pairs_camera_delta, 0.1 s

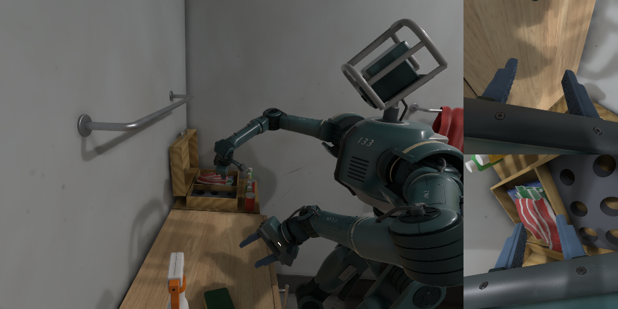R -29 82 1212, 0 49 87, -29 83 -47, 39. L 56 276 747, -69 55 47, -61 -79 4, 58. Base. Camera 585, 3 -95 -30

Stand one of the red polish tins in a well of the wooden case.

R: position x=+17 y=+6 z=-12 rotation rx=-6.4 ry=+2.2 rz=+4.1 grip=+3 | L: position x=+0 y=-1 z=+0 | base forward=+0 left=+0 turn_left=+0.0
